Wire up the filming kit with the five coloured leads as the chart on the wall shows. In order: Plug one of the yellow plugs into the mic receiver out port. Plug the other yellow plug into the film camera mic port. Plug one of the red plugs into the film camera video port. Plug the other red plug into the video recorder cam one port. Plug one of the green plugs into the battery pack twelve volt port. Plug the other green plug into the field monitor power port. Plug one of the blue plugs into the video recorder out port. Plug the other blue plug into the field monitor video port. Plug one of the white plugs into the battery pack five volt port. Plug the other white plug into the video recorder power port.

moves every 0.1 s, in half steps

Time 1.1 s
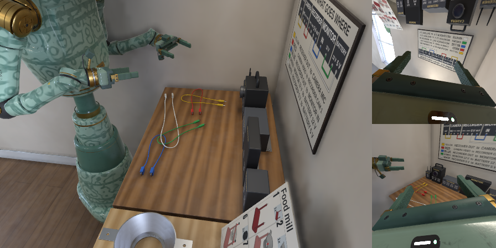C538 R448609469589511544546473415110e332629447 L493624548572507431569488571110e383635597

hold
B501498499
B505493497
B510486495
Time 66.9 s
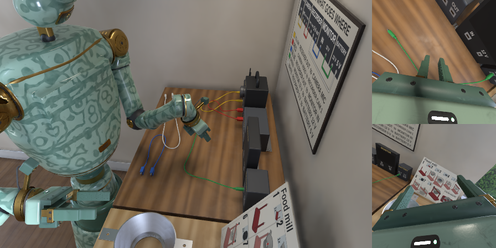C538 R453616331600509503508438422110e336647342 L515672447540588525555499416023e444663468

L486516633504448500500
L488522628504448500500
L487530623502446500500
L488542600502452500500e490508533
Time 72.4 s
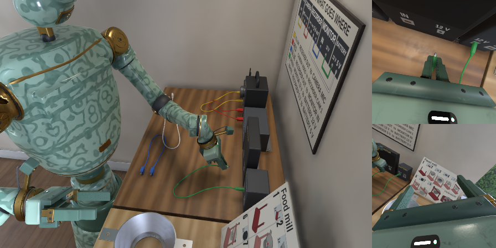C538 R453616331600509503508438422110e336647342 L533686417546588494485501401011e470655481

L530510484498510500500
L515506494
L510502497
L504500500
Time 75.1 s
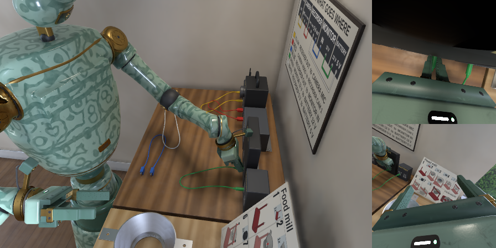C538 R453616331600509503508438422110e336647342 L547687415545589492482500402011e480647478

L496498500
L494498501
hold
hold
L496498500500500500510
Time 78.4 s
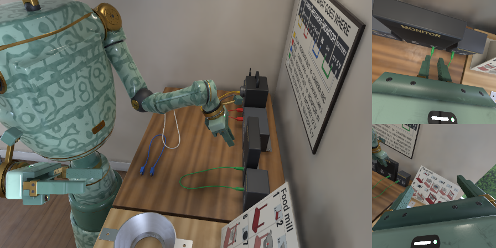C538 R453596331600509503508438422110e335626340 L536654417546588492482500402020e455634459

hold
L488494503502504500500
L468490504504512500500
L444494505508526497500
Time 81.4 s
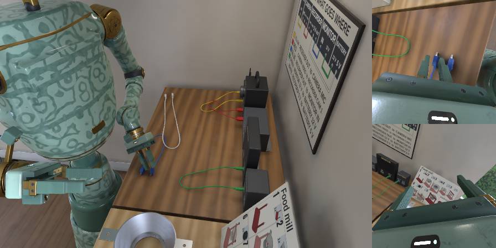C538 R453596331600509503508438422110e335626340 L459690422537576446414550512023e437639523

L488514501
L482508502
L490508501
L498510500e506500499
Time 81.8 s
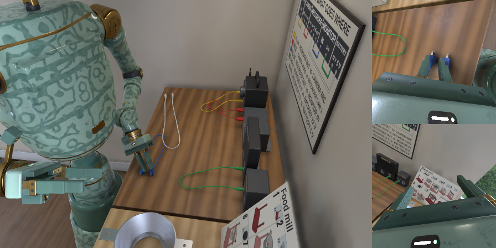C538 R453596332600509503508438422110e335626340 L457692422537576446414550512022e435639523

L502510500
L504508500
L508506499
L512504499
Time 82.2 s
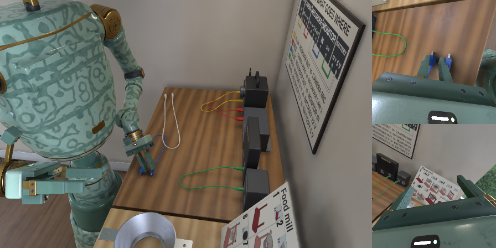C538 R453596331600509503508438422110e335626340 L459693422537576446414550512023e436639523

L514504498
L514506498
L510506499
L508506499500500504500
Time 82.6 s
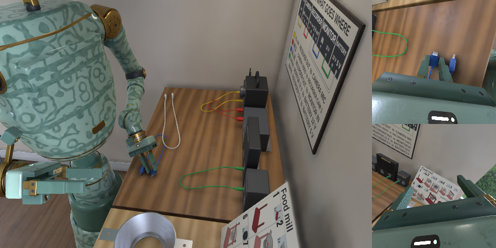C538 R453596331600509503508438422110e335626340 L461694421536576446414550512023e438639522

L506506499503500524500
L506506499505500544500
L508508499507500554500
L506506499507500554500
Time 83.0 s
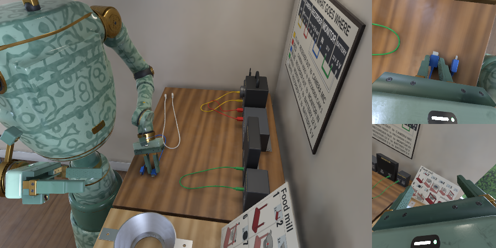C538 R453596331600509503508438422110e335626340 L462696421511586450403520513023e448637521

L504504500505500544500
L502502498504500532477
L500500500502502518500
hold
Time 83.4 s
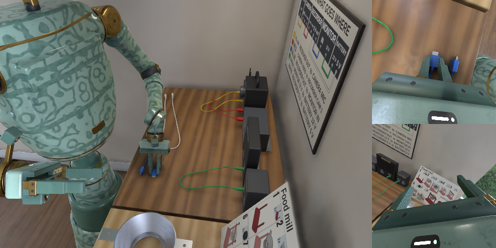C538 R453596331600509503508438422110e335626340 L463696421493588452401500514020e456635518

hold
L500498500
L500492500
L500486500
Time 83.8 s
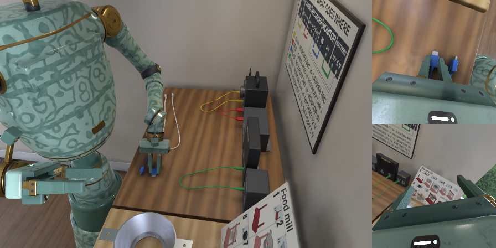C538 R453596331600509503508438422110e335626340 L463695421493588452401500514020e457635518

L500478500
L500474500
L500482500
hold
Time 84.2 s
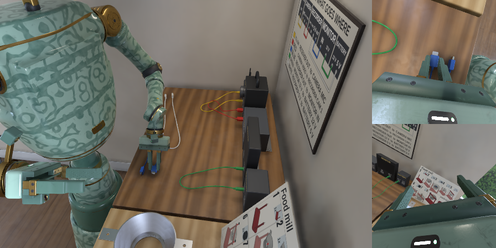C538 R453596331600509503508438422110e335626340 L463691421493588452401500514020e458634519

hold
hold
L506480503500492500500
L519460510500482500500
L543456521500468500500
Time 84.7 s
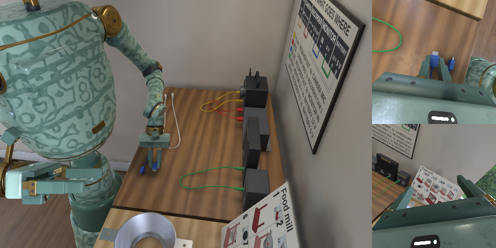C538 R453596331600509503508438422110e336626340 L465687422496587452400500508020e458633521

L565462534500454502500
L584472544500444502500
L597482553500438500500
L604490558500438498500
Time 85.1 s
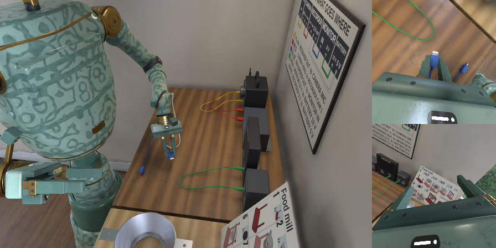C538 R453596331600509503508438422110e335626340 L482681431514588454405499468020e458630527

L606496559500440498500
L608500559500442500500
L608500557500442500500
L608502557500442500500
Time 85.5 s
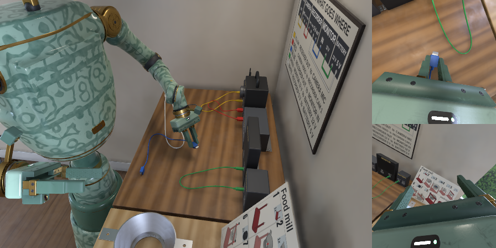C538 R453596331600509503508438422110e335626340 L506680444533588465429498430020e458628529

L608506555500442500500
L607510551500444500500
L605512548500446498500
L591516539500454498500
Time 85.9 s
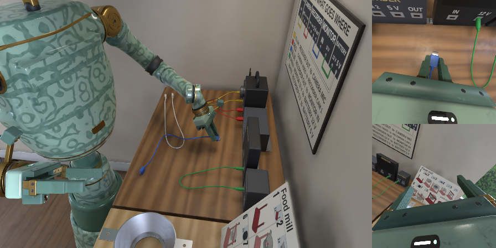C538 R453596331600509503508438422110e335626340 L529682455544588481463498407020e461630523

L578518527500462500500
L554516512502478500500
L531514502502492500500
L516510500
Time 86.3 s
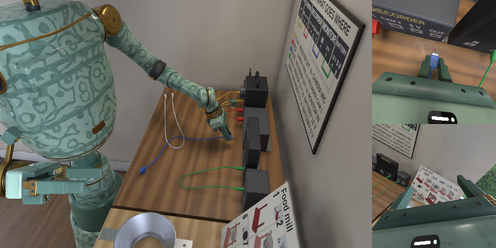C538 R453596331600509503508438422110e336626340 L542686459547588490481498402020e465631516

L506504499
hold
hold
hold
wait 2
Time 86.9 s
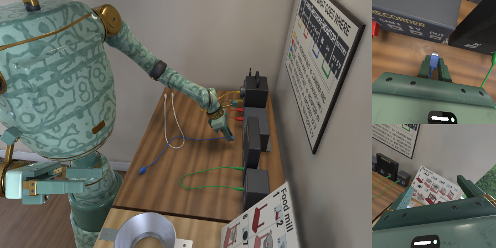C538 R453596331600509503508438422110e335626340 L543687459547588490481498402020e465631515

L514500500500498498500
L529502503
L531500502
L526498501500498500500
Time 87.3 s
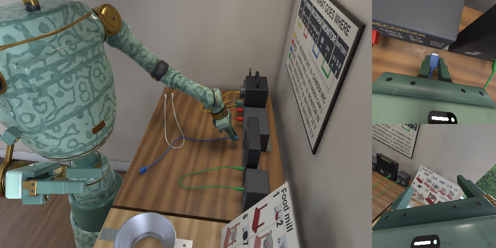C538 R453596331600509503508438422110e335626340 L548687459548587490482499402020e468631513

L518500500
L512500501
L506498499
L506498499
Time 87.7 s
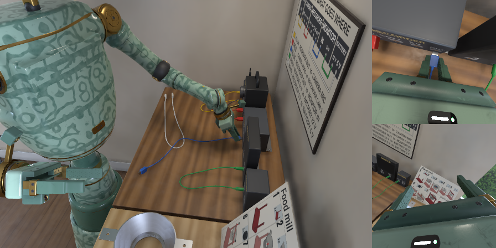C538 R453596331600509503508438422110e335626340 L551687459548587491483499401020e469630511

L506498499
L508500497
L510500497
L514500498
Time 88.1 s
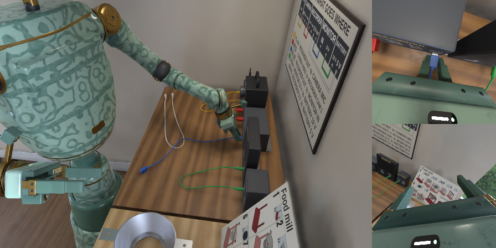C538 R452595332600509503508438422110e336626340 L552687459548587491483499401020e470630509

L520500496498500498500
L526500495
hold
hold
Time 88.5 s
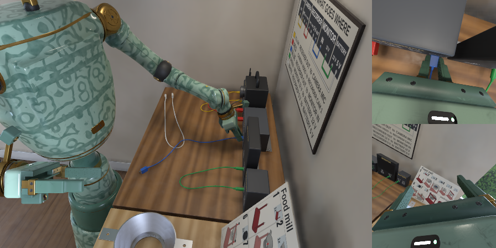C538 R452595332600509503508438422110e335626340 L554687459547588490483499401020e472629508

hold
L508500499
L500500500
L498500498
L496500499
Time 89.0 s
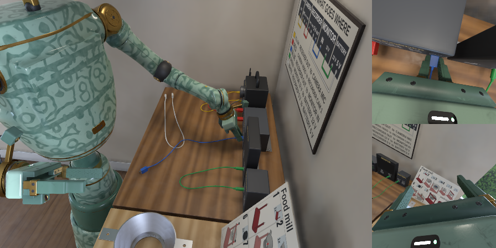C538 R453596331600509503508438422110e336626340 L554687459548587490483498401020e471629509

hold
hold
L498500498500500502510
L498498498500500502509
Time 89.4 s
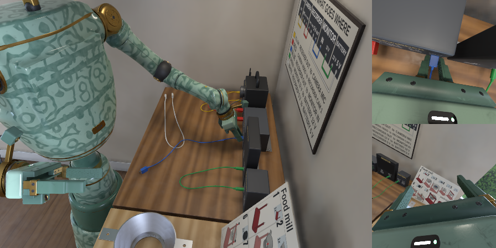C538 R453596331600509503508438422110e336626340 L554687458548587490483498401030e471629509

L496492500
L494484503
L486474504
L478464505
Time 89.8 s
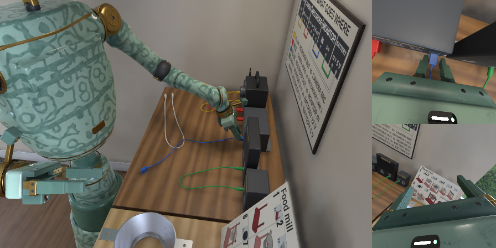C538 R453596331600509503508438422110e335626340 L552683459548587490483498401029e470629511

L470460506
L467458508
L465466508
L471476508
